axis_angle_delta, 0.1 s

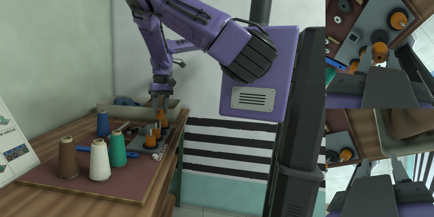R 455 -240 186, 0 0 -100, 18 -98 0, 50. L 391 -24 124, 0 0 -100, -76 -65 0, 35. Base. Camera 62 762 341, 37 -90 -23, -92 -38 3

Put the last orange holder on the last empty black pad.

right rotation: 0.33 0.94 0.07 0.1
left position: 0.0 0.0 -2.4; rotation: 0.29 -0.80 -0.53 0.2; gripper: 2.6
base: 0.0 0.0 0.0
